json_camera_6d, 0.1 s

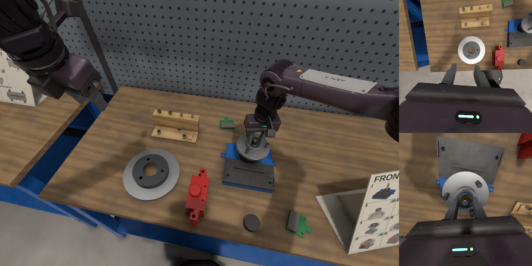R 216 25 721, 0 63 78, -100 2 -2, 33. L -233 -69 400, 0 38 93, 94 32 -13, 43. Base. Head 0 50. Camera 720, 0 -63 -77
{"right": {"position": [0.216, 0.025, 0.721], "rotation": [0.030, 0.775, -0.631, -1.000, 0.023, -0.019], "gripper": 0.033}, "left": {"position": [-0.233, -0.069, 0.400], "rotation": [0.344, -0.869, 0.356, 0.939, 0.319, -0.129], "gripper": 0.043}, "base": [0.000, 0.000, 0.000], "head": [-0.001, 0.879]}

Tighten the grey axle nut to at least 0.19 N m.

{"right": {"position": [0.215, 0.026, 0.720], "rotation": [0.503, 0.670, -0.546, -0.864, 0.389, -0.320], "gripper": 0.033}, "left": {"position": [-0.233, -0.069, 0.400], "rotation": [0.344, -0.869, 0.355, 0.939, 0.319, -0.129], "gripper": 0.043}, "base": [0.000, 0.000, 0.000], "head": [0.000, 0.879]}
